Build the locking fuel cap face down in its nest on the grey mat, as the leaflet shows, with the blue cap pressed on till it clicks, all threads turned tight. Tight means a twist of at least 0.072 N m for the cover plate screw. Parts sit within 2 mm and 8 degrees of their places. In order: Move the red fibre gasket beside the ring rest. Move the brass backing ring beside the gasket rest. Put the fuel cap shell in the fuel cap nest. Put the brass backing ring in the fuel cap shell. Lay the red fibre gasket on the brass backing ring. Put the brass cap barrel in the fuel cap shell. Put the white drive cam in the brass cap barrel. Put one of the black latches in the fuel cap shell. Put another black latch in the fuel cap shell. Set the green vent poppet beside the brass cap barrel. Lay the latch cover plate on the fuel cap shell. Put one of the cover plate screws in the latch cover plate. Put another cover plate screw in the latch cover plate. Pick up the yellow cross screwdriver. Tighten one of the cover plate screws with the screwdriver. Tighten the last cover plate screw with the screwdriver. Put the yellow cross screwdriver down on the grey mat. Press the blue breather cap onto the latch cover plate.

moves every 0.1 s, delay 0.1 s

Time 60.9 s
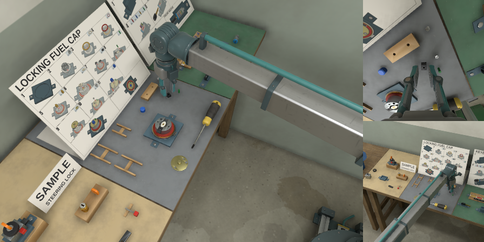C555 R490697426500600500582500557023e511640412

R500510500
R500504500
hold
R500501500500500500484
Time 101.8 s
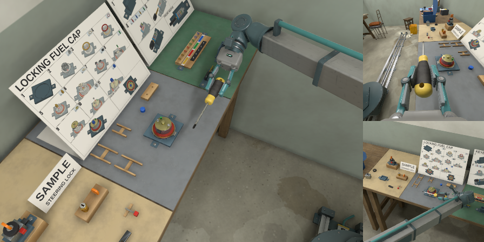C555 R530672405458538417411500545032e568646433

R480460493537500481500
R470450484550500473500
R459449472559500469500
R451453462564499468500
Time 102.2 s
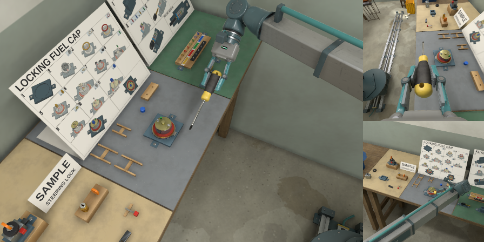C555 R525663404467567434411501545032e560623423

R445465454564494471500
R442477449563487475500
R448489453555471483500
R458496462544454491500
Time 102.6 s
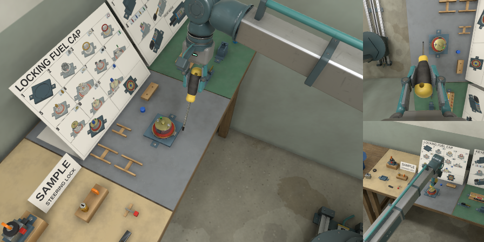C555 R509652391497600492409501541032e532597383

R473500477528439497500
R485501490515430500500
R492501499506425501500
R494500503502424501500
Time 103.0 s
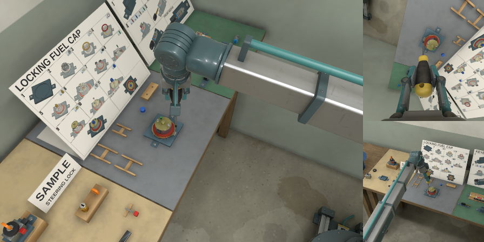C555 R499651382496595529401500486032e524599356

R495500505501424501500
R495499507501425501500
R495499507501425501500
R494499507500424501500
